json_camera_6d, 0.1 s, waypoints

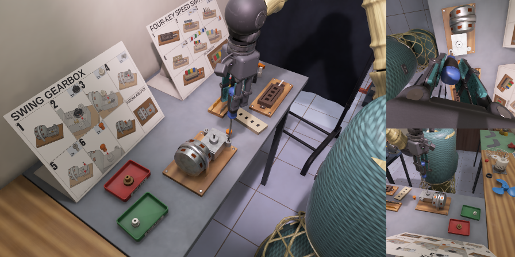R 109 -81 796, 0 70 72, -52 -61 60, 31. Camera 761, 0 -70 -72
{"arm": {"position": [0.109, -0.081, 0.796], "rotation": [-0.856, 0.370, -0.361, -0.517, -0.614, 0.596], "gripper": 0.031}}

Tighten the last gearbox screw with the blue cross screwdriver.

{"arm": {"position": [0.110, -0.080, 0.797], "rotation": [-0.992, -0.082, 0.092, 0.123, -0.713, 0.691], "gripper": 0.000}}
